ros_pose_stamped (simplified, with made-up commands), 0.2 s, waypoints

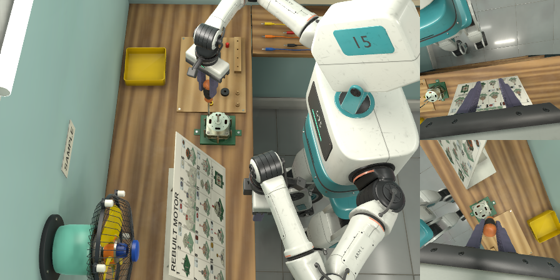R 413 -250 226, 0 0 -100, 69 -72 0, 31. L 339 177 283, 0 0 -100, 16 99 0, 51. Base. Camera 526 628 1578, -6 -46 -89, -99 14 -1
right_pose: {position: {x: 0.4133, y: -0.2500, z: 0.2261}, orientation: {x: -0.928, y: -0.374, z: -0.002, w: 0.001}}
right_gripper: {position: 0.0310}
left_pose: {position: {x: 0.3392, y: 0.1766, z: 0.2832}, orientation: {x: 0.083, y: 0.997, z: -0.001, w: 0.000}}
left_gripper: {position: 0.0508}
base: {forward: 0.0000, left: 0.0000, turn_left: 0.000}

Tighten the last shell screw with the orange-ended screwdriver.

right_pose: {position: {x: 0.4094, y: -0.2484, z: 0.2260}, orientation: {x: -0.662, y: -0.749, z: 0.003, w: 0.002}}
right_gripper: {position: 0.0219}
left_pose: {position: {x: 0.3389, y: 0.1766, z: 0.2831}, orientation: {x: 0.082, y: 0.997, z: -0.001, w: 0.000}}
base: {forward: -0.0005, left: 0.0000, turn_left: 0.000}
